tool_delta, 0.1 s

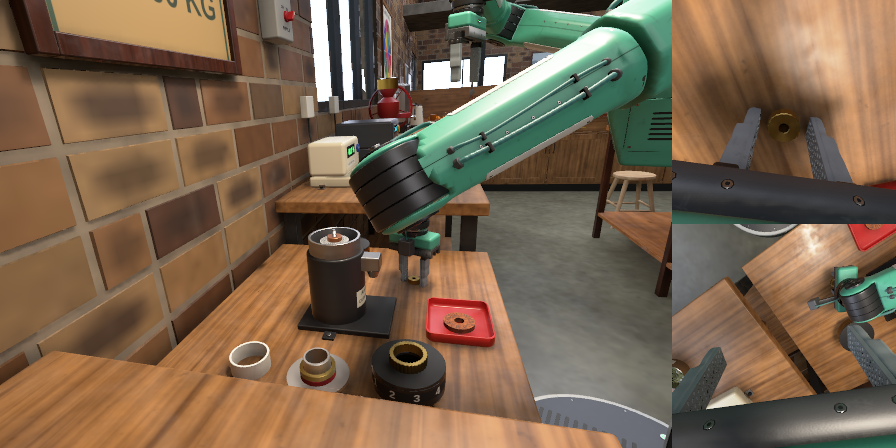R 295 -38 885, 0 100 0, -61 0 -79, 110. L 163 415 795, 0 100 1, 75 0 -66, 42. Camera 429, -2 32 95, 100 6 0

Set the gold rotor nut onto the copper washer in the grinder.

R500500500500500500500 L500500499500500500462
